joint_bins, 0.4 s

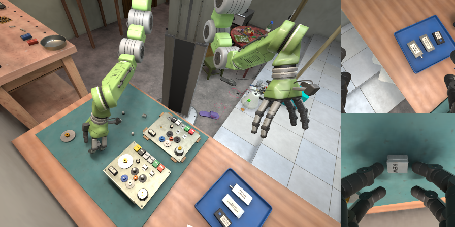R joints -12 25 34 41 12 -99 -14, 699 -145 877, 35 -24 -91, 56 83 0, 35, tips 18 -25 146, 18 25 147, -18 25 146, -18 -25 146. L joints 32 -17 83 74 42 -124 135, 508 469 1121, 53 36 -77, 56 -83 0, 126, tips 18 74 147, 18 -74 147, -18 -74 147, -18 74 147. Torso joints 713. Base. Camera 886 219 1518, -58 -16 -80, -35 93 8

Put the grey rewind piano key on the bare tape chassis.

128 128 127 128 127 129 127 64 128 129 128 128 126 128 128 127 128 128 130 128 128 128 128 128 128 128 128 255 128 128 128 128 128 128 128 128 128 128 128 128 128 128 128 128
